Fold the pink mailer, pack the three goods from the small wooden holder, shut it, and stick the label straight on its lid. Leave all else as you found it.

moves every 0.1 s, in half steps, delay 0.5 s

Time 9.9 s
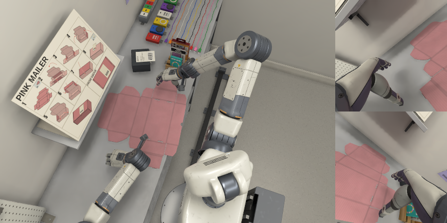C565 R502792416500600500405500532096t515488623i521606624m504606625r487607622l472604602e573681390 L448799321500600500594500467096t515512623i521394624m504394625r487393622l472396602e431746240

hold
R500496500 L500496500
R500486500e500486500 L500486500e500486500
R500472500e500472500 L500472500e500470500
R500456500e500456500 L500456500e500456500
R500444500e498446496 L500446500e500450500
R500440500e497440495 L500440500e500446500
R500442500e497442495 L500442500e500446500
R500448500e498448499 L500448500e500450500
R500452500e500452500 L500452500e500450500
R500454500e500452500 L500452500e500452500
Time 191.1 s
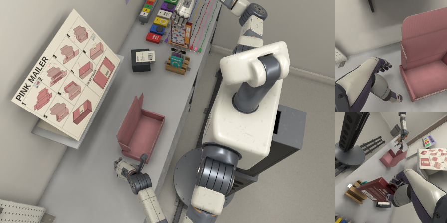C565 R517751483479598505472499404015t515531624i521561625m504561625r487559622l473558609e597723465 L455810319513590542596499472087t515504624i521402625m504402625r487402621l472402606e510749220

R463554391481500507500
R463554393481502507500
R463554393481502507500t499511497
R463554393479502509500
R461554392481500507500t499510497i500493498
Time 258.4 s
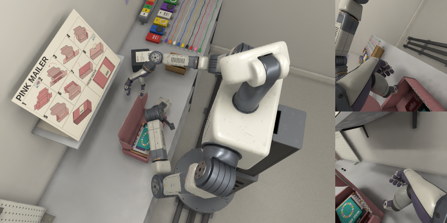C565 R456806413494565424400499508057t515511624i521583625m504582625r487583622l473586609e563768433 L494821394481597518440504420037t514480624i521428625m504427625r488426622l473424609e498773288

Lt501499500
R503496497
hold
hold
L502498501
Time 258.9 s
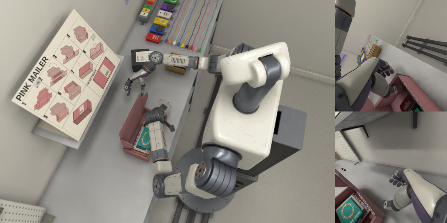C565 R456807413494565424400500508057t515511624i521583625m504582625r487583622l473586609e563768433 L493826394481597517440503420037t515480625i521428625m504427625r488426622l473424609e499773288

hold
hold
hold
Lt499500500
L500500500
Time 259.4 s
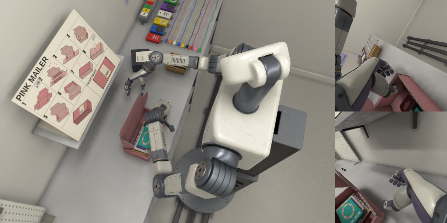C565 R456807413494565424400499508057t515511624i521583625m504582625r487583622l473586609e563768433 L494825394481597518440504420036t516479625i521428625m504427625r488426622l473424609e499773288

L500494500
L501476498
L502460501500498500500
L506462511
L510478519
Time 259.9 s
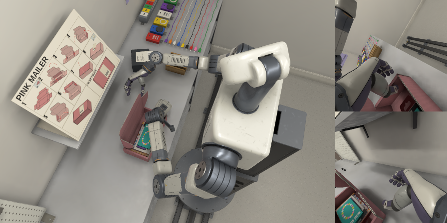C565 R456806413494565424400499508057t515511624i521583625m504582625r487583622l473586609e563768433 L494825394482597518440504420037t515479625i521428625m504427625r488426622l473424609e499773287

L508502518
L503518508
L500528500
L501528498
L500530500t502497500
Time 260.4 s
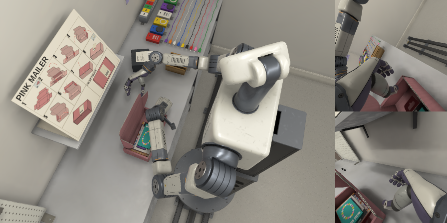C565 R456806413494565424400499508057t515511624i521583625m504582625r487583622l473586609e563768433 L495819395481597518441504419037t515479625i521428625m504427625r488426622l473424609e498773288

L499532502t503496500
L497530500t505495500
hold
L498530499t506495501
Lt507495501
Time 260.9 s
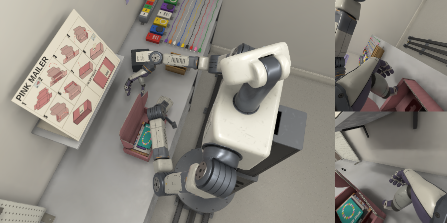C565 R457806412494565424400499507057t515511624i521583625m504582625r487583622l473586609e563768433 L496821396480596518441503419040t511482624i521428625m504427625r488426622l473424609e499773290

Lt507494501
Lt508494501
Lt509493501
L498530499
Lt509493500
R495504506 Lt510493500
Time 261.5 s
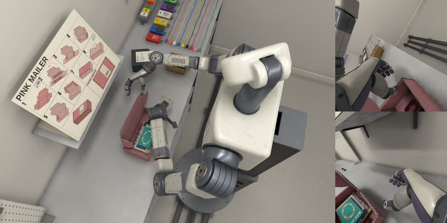C565 R457806412494565424400499508057t515511624i521583625m504582625r487583622l473586609e563768433 L496821397479596518442502419039t512481624i521428625m504427625r488426622l473424609e499773290

R493506508
Lt511494500
hold
Lt511495501
Lt512496501
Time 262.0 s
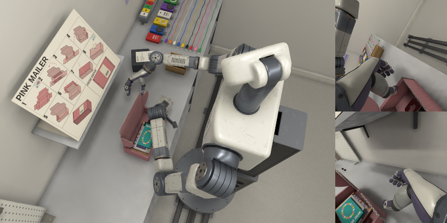C565 R457806412494565424400499508057t515511624i521583625m504582625r487583622l473586609e563768433 L495821397479596518442502419037t512480624i521428625m504427625r488426622l473424609e499773290

hold
Lt512499501
Lt504501500
Lt494504500
R501498498 Lt491504500
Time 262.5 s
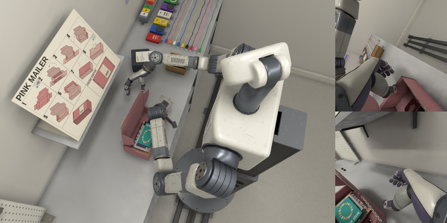C565 R456807413494565424400499508057t515511624i521583625m504582625r487583622l473586609e563768433 L495821397479596518441502419033t513476624i521428625m504427625r488426622l473424609e499773290

L500476494501498498500
L498444493500492497500e502502489
L498436487498482496500
L500456482497470492500
L501482477496462489500
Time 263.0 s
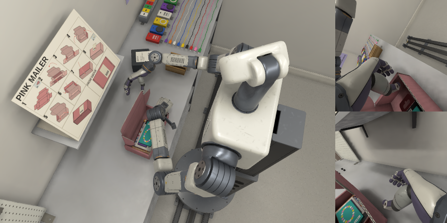C565 R456807414494565424400499508057t515511624i521583625m504582625r487583622l473586609e563768433 L496825397481597518441503419034t520477625i521428625m504427625r488426622l473424609e500773290

L500490479496458489500
L500494479496458489500
L500496479496458489500
L500496479496458489500
L500496479498458487500
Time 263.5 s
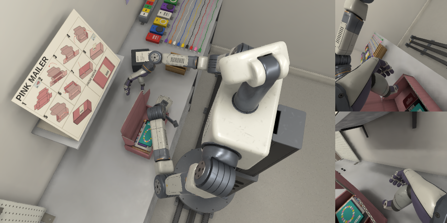C565 R456807414494565424400499508057t515511624i521583625m504582625r487583622l473586609e563768433 L496815394483597514452505412036t515478625i521428625m504427625r488426622l473424609e503775286

L500496479498458487500
L500498479498458487500r500501500l500501500
L500498479498458490500
L498498477498458490500e535506488
L498500477501458490500e527504484
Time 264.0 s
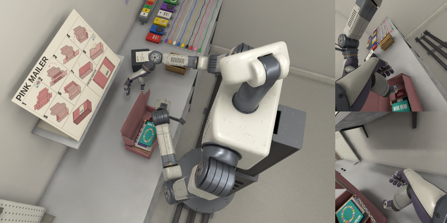C565 R456807413494565424400499508057t515511624i521583625m504582625r487583622l473586609e563768433 L496814388489599507485505401036t515478625i521428625m504427625r488426622l473424609e513779282

L496500478501458490500e523502483
L496502478502458489500e522502484
L497500479502458491500e527502487
L497502479504458490500e522500484
L496504480505458491500m500501500e523500486
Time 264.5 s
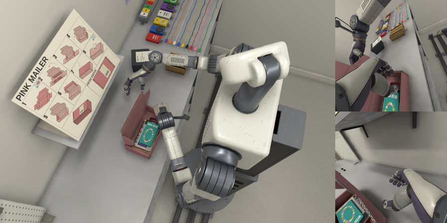C565 R456807413494565424400499508057t515511624i521583625m504582625r487583622l473586609e563768433 L496813383497600503520504402036t515478625i521428625m504427625r488427622l473425609e523781279

L494506479505458491500e527500487
L494506479505458491500e523500486
L496504480507458492500e526500488
L496506480507458492500t500499500i500501500r500501500l500501500e525500490
L496508480507458492500e531500492
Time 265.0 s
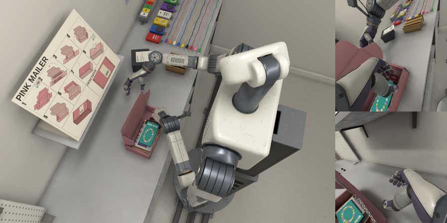C565 R456807413494565424400499508057t515511624i521583625m504582625r487583622l473586609e563768433 L495813378504600506552503415036t515478625i521428625m504427625r488427622l473425609e529781276

L494510479507458492500t500498500i500502500m500502500r500502500l500502500e518498492
L495520482505462494500t500496499i500501500m500501500e516498490
L496536483505466494500t500498500m500501500e524498494
L498552487504476495500t500495499i500502500m500501500r500502500l500503500e525498498
L500564494t500489497i500505499m500503499e517498499
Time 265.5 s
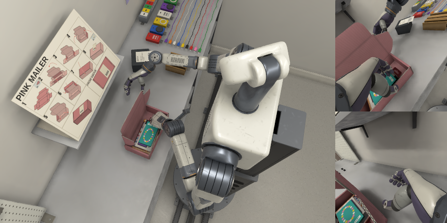C565 R456807413494565424400499508057t515511624i521583625m504582625r487583622l473586609e563768433 L494815373508599513578502437035t515478625i521428625m504428625r488428622l473426609e535781273

L500554500500496500500t500499500i500501500m500501500e506500500
L500530500t500495499i500503500m500502500
L500508500t500504501i500499500m500499500
Lt500502501i500501500m500501500r500502500l500502500
Lt499500501i500504500m500504500r500504500l500505500
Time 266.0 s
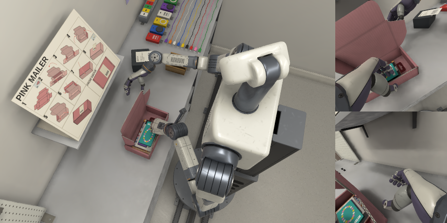C565 R456807413494565424400499508057t515511624i521583625m504582625r487583622l473586609e563768433 L493822370508598520592500460028t516473624i521431625m504430625r488430622l473429609e540780272

Li500503501r500504500
Lt500496500i500504500m500504500r500504500l500505500
Lt500496500i500505500m500504500r500504500l500505500
Lt500496500i500506500m500504501r500504500l500505500
Lt500496500i500505500m500504500r500504500l500505500
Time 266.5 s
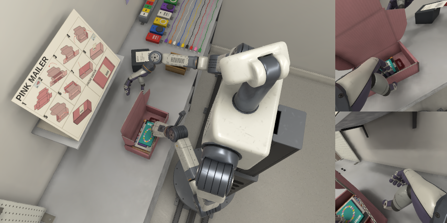C565 R456807413494565424400499508057t515511624i521583625m504582625r487583622l473586609e563768433 L493827370508598520592500461024t515471624i521433625m504432625r488433621l473431609e540780272

Lt500496500i500505500m500505500r500504500l500505500
Lt500496500i500506500m500505500r500504500l500505500
Lt500496500i500501500m500505500r500504500l500505500
Lt500496500m500505500r500504500l500504500
Lt500496500m500505500r500504500
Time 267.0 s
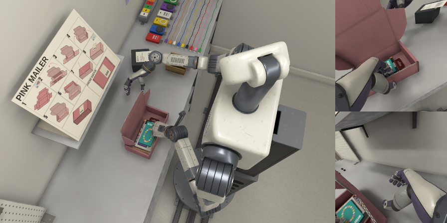C565 R456807413494565424400499508057t515511624i521583625m504582625r487583622l473586609e563768433 L493828370508598519592500461011t515466624i521441626m504439625r488440621l473439609e540780272

Lt501491497i500507498m500502499r500506500
Lt503477490i499515495m500505497r500503499l500502499
Lt505466481i498520491m501508494r501505498l501503499
Lt505465480m501509494r501506497
Lt504465480i497520491m501510495
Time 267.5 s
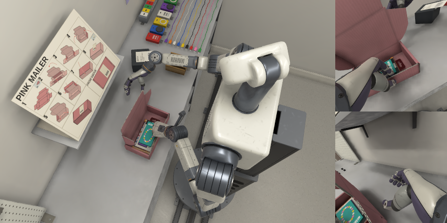C565 R456807413494565424400499508057t515511624i521583625m504582625r487583622l473586609e563768433 L493827370508598520592500461002t515461625i521443626m504446626r488445622l472446610e540780272

Li495519491m500509496l500501500
hold
Li497520490
hold
hold
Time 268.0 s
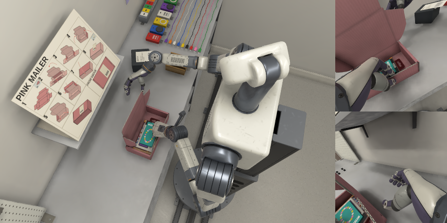C565 R456807413494565424400499508057t515511624i521583625m504582625r487583622l473586609e563768433 L493828370508598519592500461000t517459624i524448625m505447624r488448622l473448609e540780272

R501500498
R503498497 L497502500
R503498497
hold
hold
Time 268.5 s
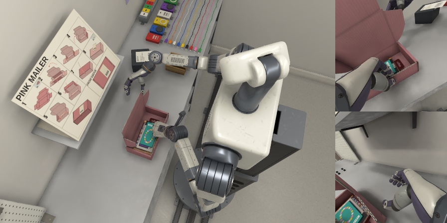C565 R456807413494565424400499508057t515511624i521583625m504582625r487583622l473586609e563768433 L493827370508598520592500461000t515459624i520447625m504447625r487448622l473448609e540780272

L500510500
L500518500
hold
L501518498
hold
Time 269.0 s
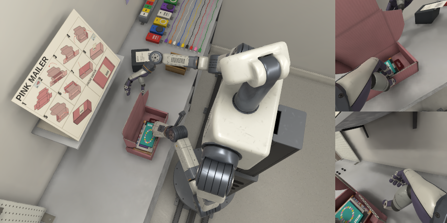C565 R456806413494565424400499508057t515511624i521583625m504582625r487583622l473586609e563768433 L493828370508598520592500461000t515459624i520447625m504447625r487448621l473448609e540780272

hold
hold
hold
hold
R496502502
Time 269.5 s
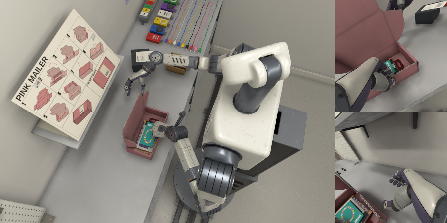C565 R456806413494565424400499508057t515511624i521583625m504582625r487583622l473586609e563768433 L493828370507598520592501461000t515459624i520447625m504448625r487448621l473449609e540780272

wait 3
R519500509497494503500
R541500514495490509500
R563500504498494514500
R570502481501502520500
R565504456504506514500
R550506443500508506500i500499500r500499500l500499500 L501518498
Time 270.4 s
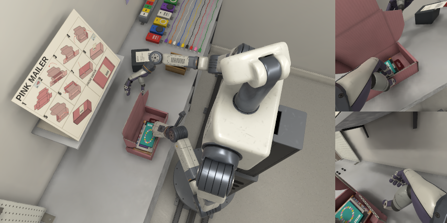C565 R457806413494565424400499507057t515511624i521583625m504582625r487583622l473586609e563768433 L493828370507598520592501461000t515459624i520447625m504448625r487448621l473449609e540780272

R526504443497506495500
R507504453495504488500l500499500
R495502469495502488500
R495502482t502497500
hold
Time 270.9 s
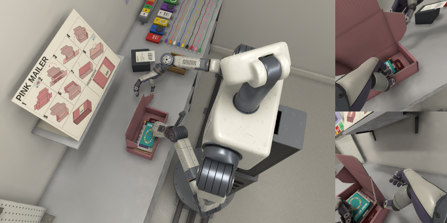C565 R471807408487564424401488507054t514513624i521583625m504582625r487583622l473585609e580770430 L493828370507598520592501461000t515459624i520447625m504448625r487448621l473449609e540780272

Rt503498500
hold
hold
R494502492498502499500t502503500i500497500m500496500r500497500l500497500
R489500482498504499500t501507500m500498500r500494500l500494500
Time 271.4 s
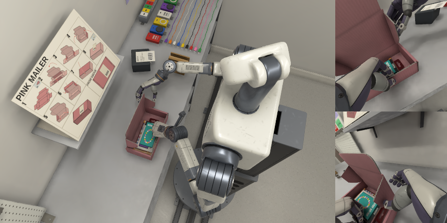C565 R472807401490563423401495509056t513511624i521582625m504582625r487583622l473584609e582771428 L493828370507598520592501461000t515459624i520447625m504448625r487448621l473449609e540780272

R487500475500506497500t502520498i500491499m500495499
R486500477500506497500t502524496i500489499m500494499r500495500l500496500
R486502483498506499500t503531492i500483497m500490498r500496500l500496500
R486502485498504499500t502520495i500487498m500493499r500496500
R488502487500504500500t502516496i500485497m500491499r500493500l500493500
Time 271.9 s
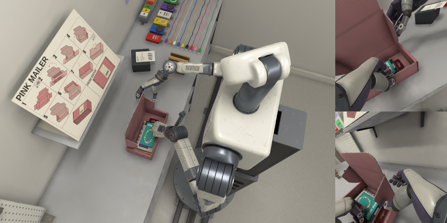C565 R471807399489562423401495510053t515512624i521580625m504580625r487580622l473581609e581771428 L493828370507598520592501461000t515459624i520447625m504448625r487448621l473449609e540780272

R489500488500504500500t501512497i500485497m500492499r500492500l500492500
R489500491500504500500t501512496i499486497m501492499r500492500l500492500
R489500491500504500500t501513495i499488497m501493499r500493500l500493500
R489502491500504500500t501512495r500494500l500495500
R491502492t502514494i500488496m500496499l500496500
